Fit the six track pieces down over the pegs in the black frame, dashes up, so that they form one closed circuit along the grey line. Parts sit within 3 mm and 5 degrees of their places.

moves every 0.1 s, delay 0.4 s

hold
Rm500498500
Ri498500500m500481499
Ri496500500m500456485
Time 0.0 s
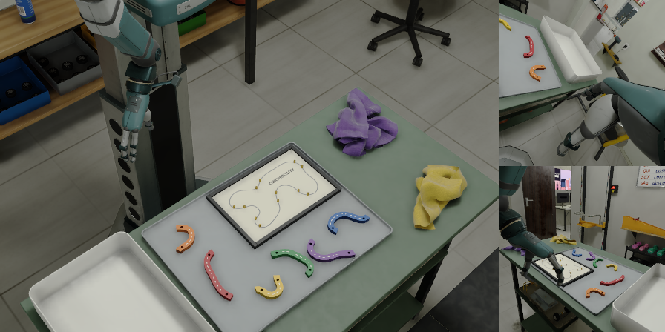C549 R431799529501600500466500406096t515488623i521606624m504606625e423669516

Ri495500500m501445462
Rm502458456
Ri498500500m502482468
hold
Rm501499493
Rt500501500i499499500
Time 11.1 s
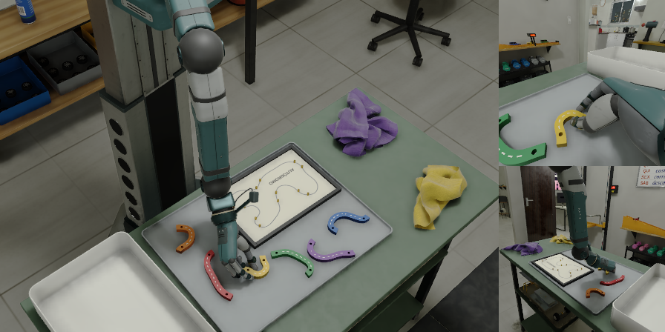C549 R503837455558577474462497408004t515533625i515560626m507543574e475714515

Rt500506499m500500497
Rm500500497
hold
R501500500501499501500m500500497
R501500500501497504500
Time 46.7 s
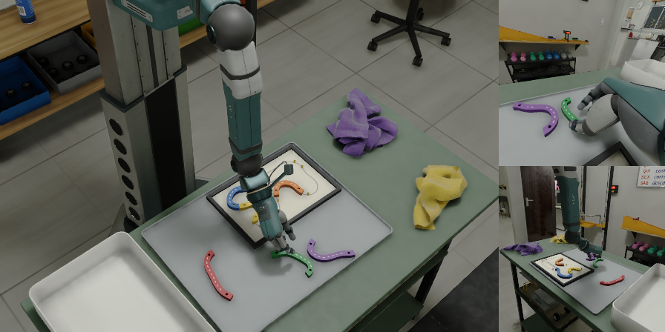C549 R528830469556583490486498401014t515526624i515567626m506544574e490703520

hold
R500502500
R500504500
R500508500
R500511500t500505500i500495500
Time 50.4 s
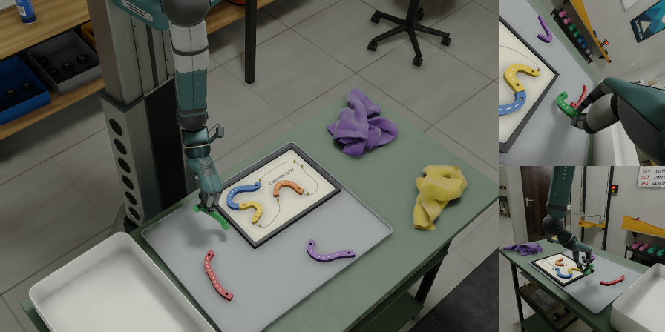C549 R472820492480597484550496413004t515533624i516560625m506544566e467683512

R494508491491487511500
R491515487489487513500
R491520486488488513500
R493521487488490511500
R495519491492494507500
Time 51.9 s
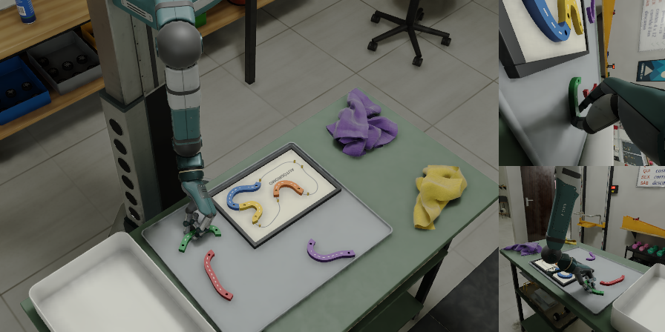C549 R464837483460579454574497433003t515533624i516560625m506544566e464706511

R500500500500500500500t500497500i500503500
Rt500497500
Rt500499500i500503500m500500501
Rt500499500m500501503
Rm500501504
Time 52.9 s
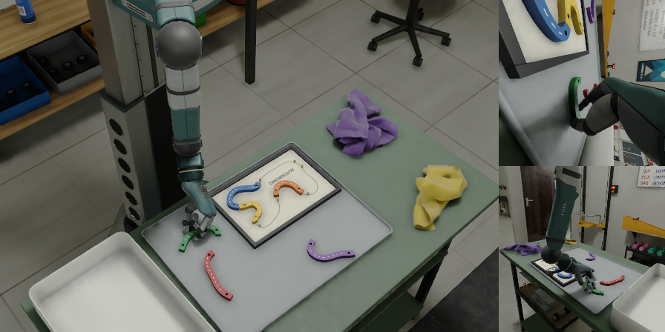C549 R464837483460579454574497433010t515530624i516565625m506544569e464706511

R499486498505507494500m500500502
R499479497511513488500t500499500
R499480496516521482500
R498488495520529478500m500499501
R497495495523534477500
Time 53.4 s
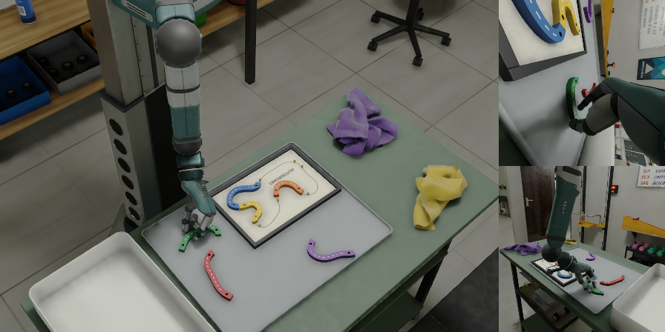C549 R464834483462583458571497429014t515527625i515567625m506544573e464702511

R497498495523537478500
R497499496522539480500
R496500496522541482500
R496500498521541485500
R496501499521542487500
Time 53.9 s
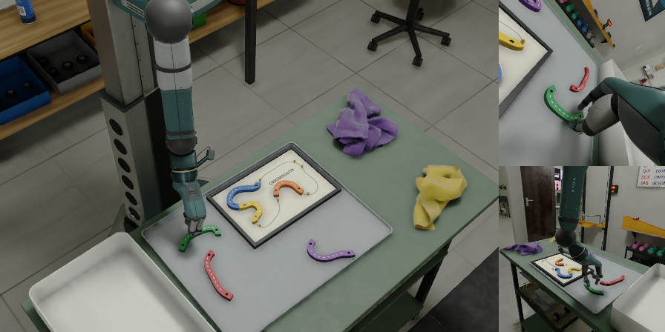C549 R464829483489599504525507403013t515527625i515567625m507543574e459686510

R496501499521543490500
R497501500520544493500
R497501501520543496500
R498502501520543499500
R499501502519543502500
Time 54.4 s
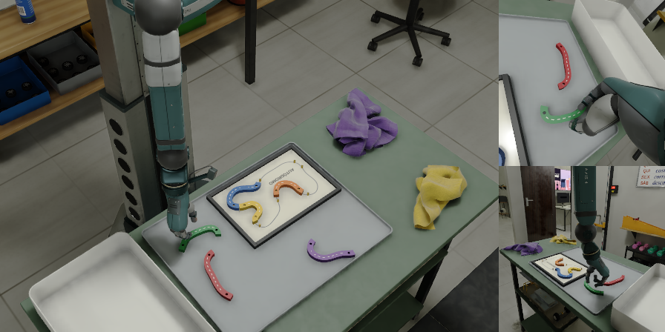C549 R464829483532589533460544420013t515527625i515567625m507543574e455684510

R500500503519542505500
R501500502518540508500
R502500502518539511500
R503499502518538514500
R504499503518537517500
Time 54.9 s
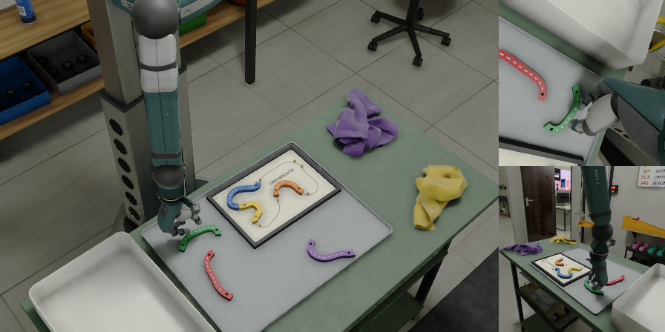C549 R465829484559578523421561497013t515527625i515567625m507543574e454688509

R504499502517535520500
R504499501517533522500
R504499501515529523500
R504499501512523521500
R503501501508516515500
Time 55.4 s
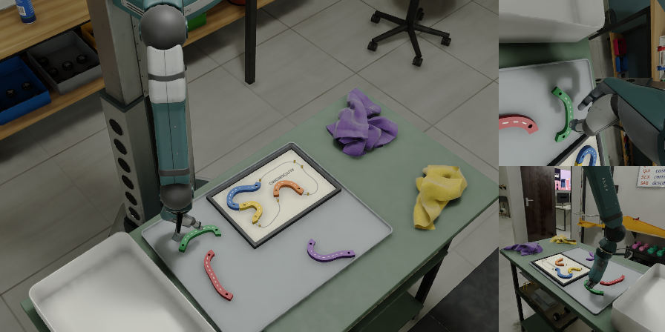C549 R466829484546588513430528566013t515527625i515567625m507543574e458698510

R501505500504508509500
R499510500502504504500
R499517500
R500517500t500503499i500497499
R500513500t501506499i501494499m500500498
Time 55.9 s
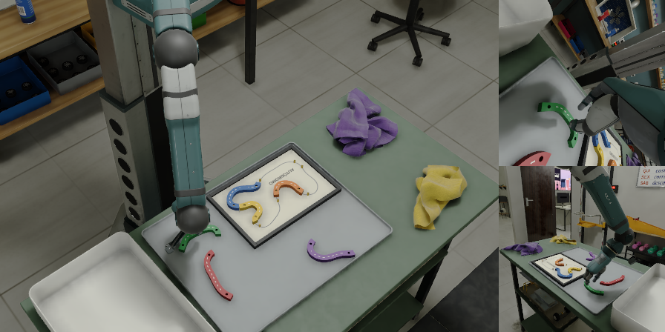C549 R466830484525595517451498587013t515527625i515567625m507543574e462714513

R500507500t500505500i500495500m499500500
Rm500500501
Rt500502501i500497501
Rt500504500i501496500
Rt500505500i501495500
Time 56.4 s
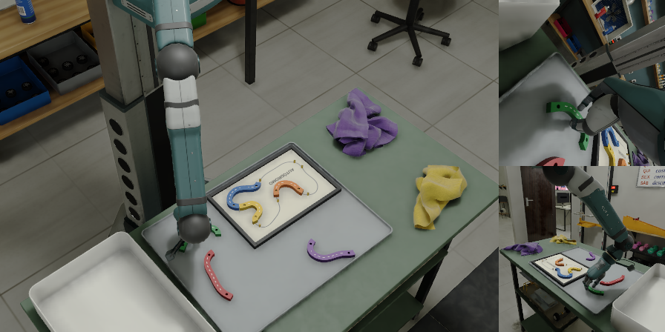C549 R466837484525595517451497587006t515531624i515562625m506543573e461725516

Rt500502499i500497499
Rt501505498i501494498m500500498
Rm500500497
Rt501507498i501494498m500500497
Rm500500497
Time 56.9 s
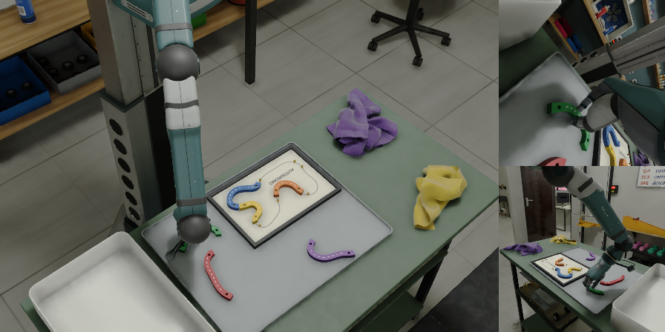C549 R466837484525595517451497587004t515533624i516559626m507543574e461725516

hold
Rt500506499m500500497
hold
R500498500m500500497
R500494500
R501486500499497497500
R504475501497493494500
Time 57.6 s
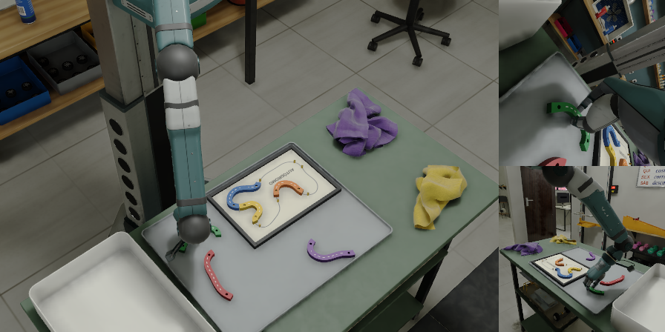C549 R466837484525595517451497587003t515533625i516559625m507544569e461725516

R508471503495487489500
R513475505492479484500
R516484506489472480500
R518493506488467478500
R519499506488464479500
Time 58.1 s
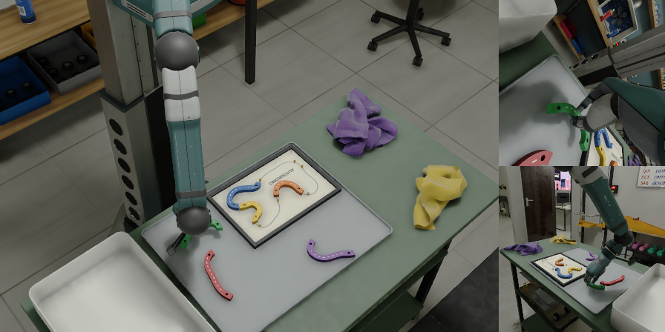C549 R468828485532594515443506582003t515533625i516559625m507544567e463707511

R520501505487462481500
R521501505486461483500
R521500504486460485500
R521500504486459487500
R522500504485458489500
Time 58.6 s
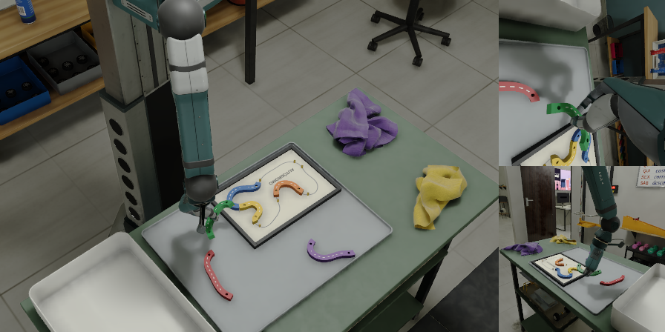C549 R480824488554581524416549524003t515533625i516559625m507544567e467688511

R523499504484457491500
R523499505484456493500
R524499505483456495500
R525499506482456497500
R525499507482456498500
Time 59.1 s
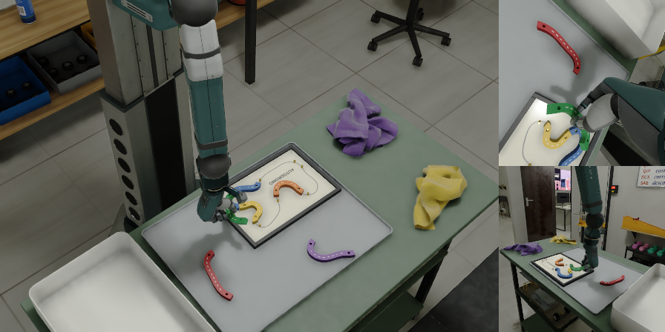C549 R490824490547579540435562456003t515533625i516559625m507544567e474681513

R526499508481456500500
R526498509480456502500
R526498510479457503500
R526499511477457504500
R526500512476458506500
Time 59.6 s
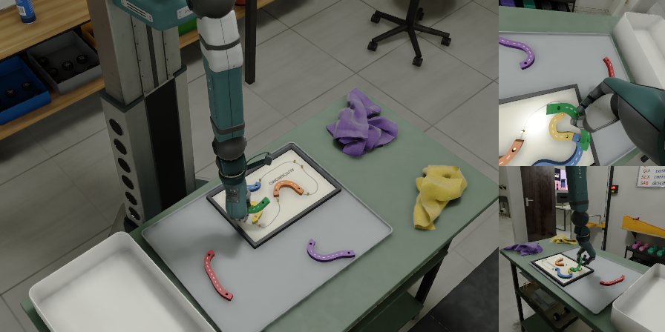C549 R502824493516591539497540408003t515533625i516559625m507544567e483679517

R525500513476461507500
R523501512477464507500
R518504510480471506500
R512508508485480504500t501507498i500495499m500501499
R507512505491489502500
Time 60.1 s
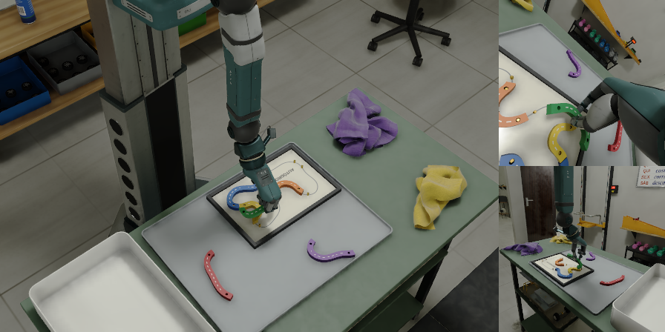C549 R514823496488599499564507423003t515533625i516559625m507544567e495681523

R504514502496495501500
R502513501
R500508501
R500504500
hold
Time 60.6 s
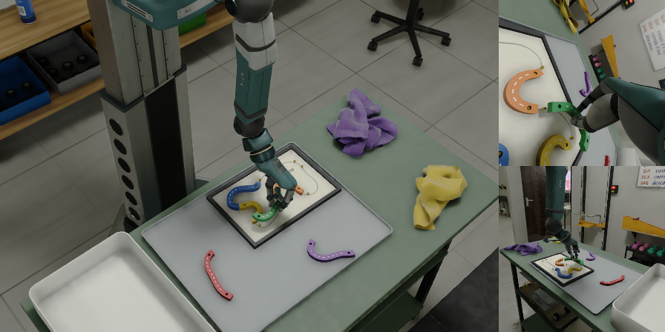C549 R520828498485595472585497448003t515534624i515560626m507545566e501689526

hold
hold
R500500501499499500500
R501500502497497500500
R501502502
R500504501
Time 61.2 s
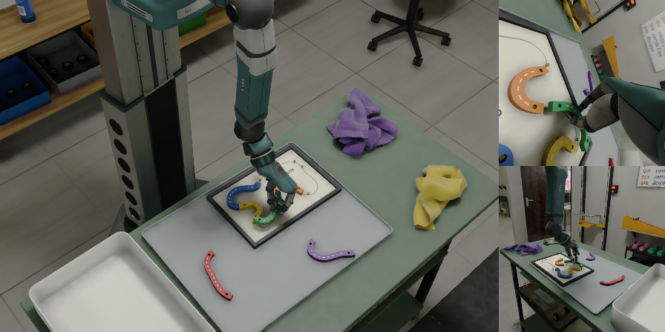C549 R520830498486595472585497448003t515534624i515560626m507545566e501692526

R499507500
R499508500
R500508500
R500506500
R500504500
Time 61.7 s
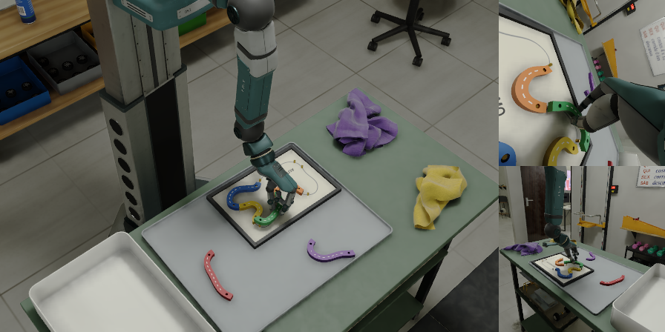C549 R520832499486594469587496450003t515534624i515560626m507545566e501694526

R500503500
hold
hold
hold
hold
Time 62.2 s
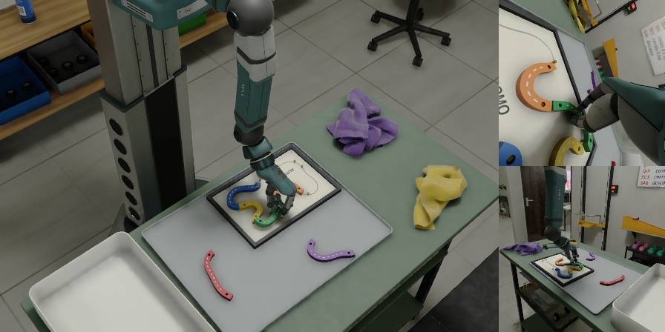C549 R520834499486594469587496450003t515535624i515560626m507545566e501696526

R500500500
R500497500
R500494500
R500492500
R500492500
R500494499
R500497499
hold
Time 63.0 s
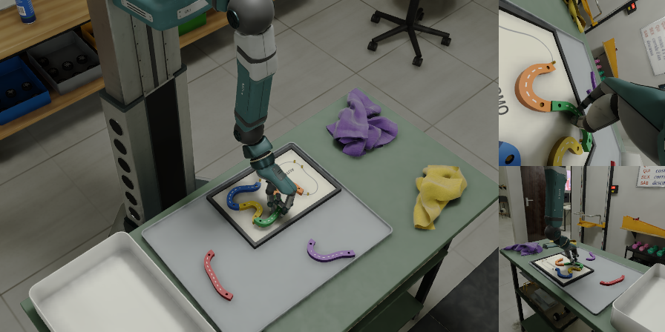C549 R520833499486594469587496450003t515534624i515560626m507545566e501694526

hold
R499500501499499500500
R499500501498498501500
hold
R500501500
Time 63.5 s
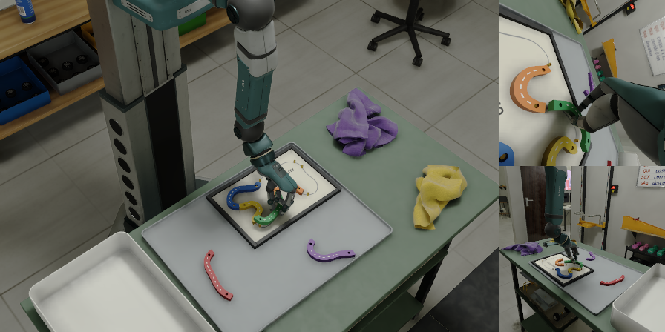C549 R520831499486594469586496450003t516534624i515560626m507545566e501693526

R500504500
R500507500
R500508500
R500507500
R500505500t500504499i501493498
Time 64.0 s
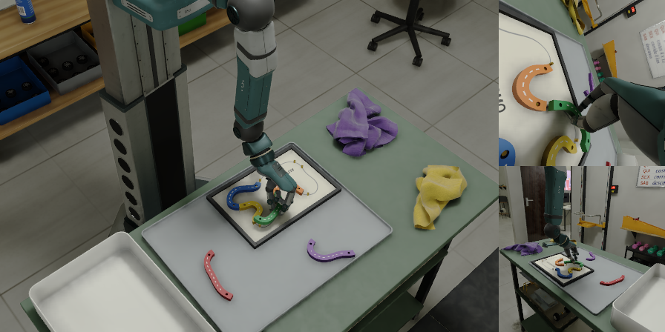C549 R520832499486593467587496452003t516534624i515560626m507545566e501694526

R500503500
hold
hold
hold
hold
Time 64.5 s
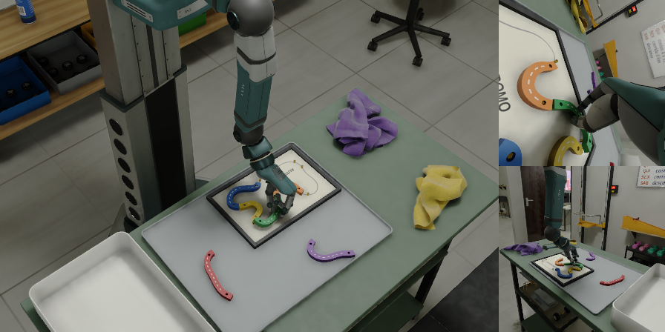C549 R520834499486593467587496452003t515534624i515560626m507545566e501697526

R500499500
R500496500
R500494500
R500493500
R500492499
R500494499
R500496499
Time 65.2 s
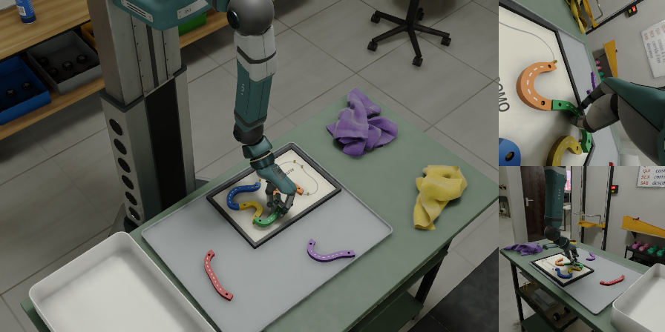C549 R520833499486593467587496452004t516533624i516559626m507545566e501695526

hold
hold
hold
R501500499502500501500
R502500499504500503500
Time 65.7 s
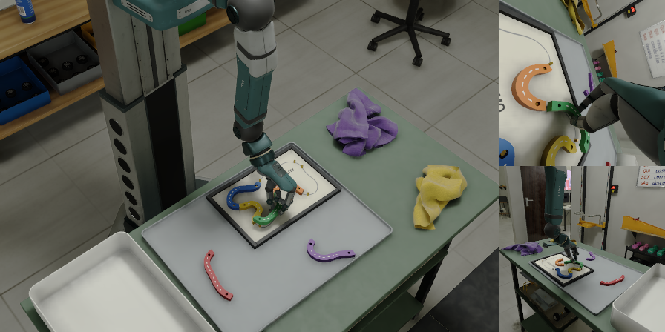C549 R520830499486593467587496452004t516533625i516559626m507545566e501693526

R502500499
R501501500
R501503500
R500506500
R500508500
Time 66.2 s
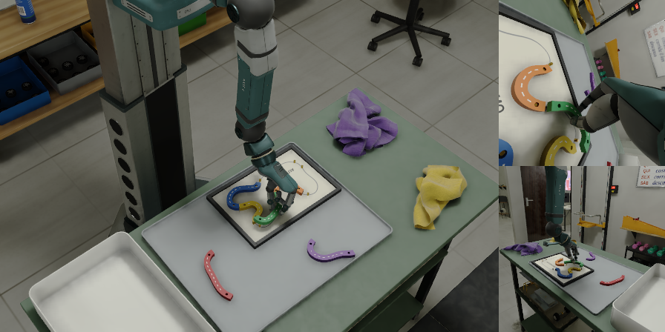C549 R520831499483594470587500452004t516533625i516559626m507545566e501692526

R500508500
R500506500
hold
hold
hold
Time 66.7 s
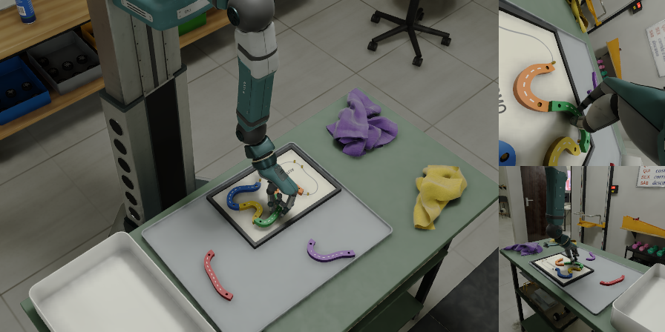C549 R520834499483594470587500452004t516533625i516559626m507545566e501695526

R500501500
hold
hold
hold
Rt500503499i501497499
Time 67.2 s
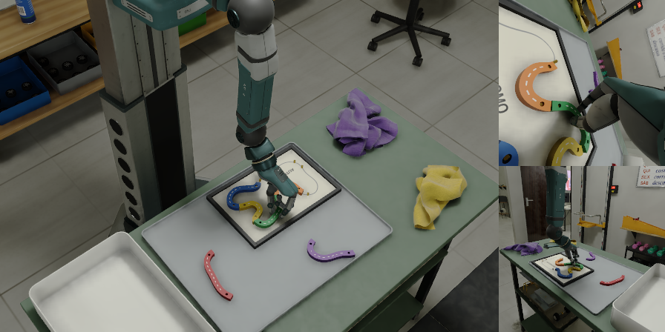C549 R520835499484594470587500452004t516533625i516559626m507545566e501695526

Rt501500500i500499500
Rt500498500i500502500
Rt500496500i499504500
Rt500496500i500504500
Ri500504500
Rt499500500i500502500m500499503
Rm500499505
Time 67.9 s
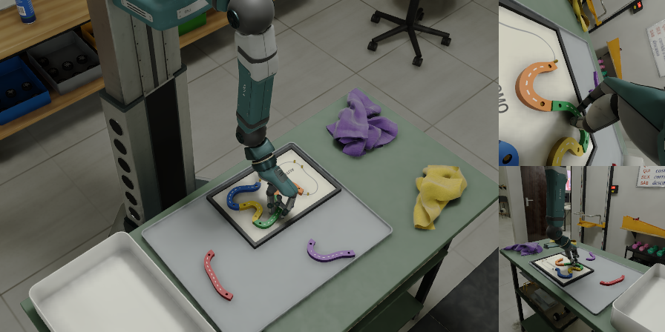C549 R520835498484594470587500452006t516531625i516560626m507545566e501696526

Rm499501504
Rm499501504
Rm500500502
Rm500500502
Rm500500502
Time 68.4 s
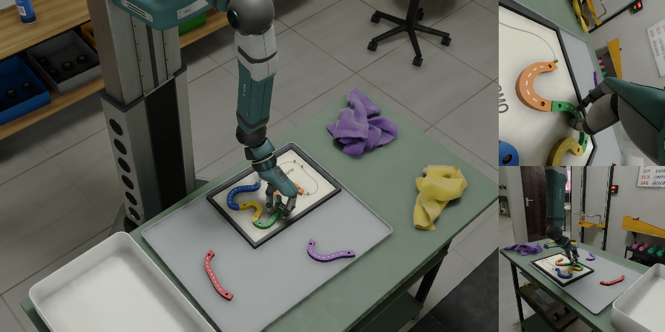C549 R520835498484594470587500452010t515529625i516564626m507543570e501696526

R500497499t500496500i499504500
R499492499500501500500
R496487494501505498500m500499501
R491482485503512494500i500501500
R482485472506522489500
R473492457508533483500
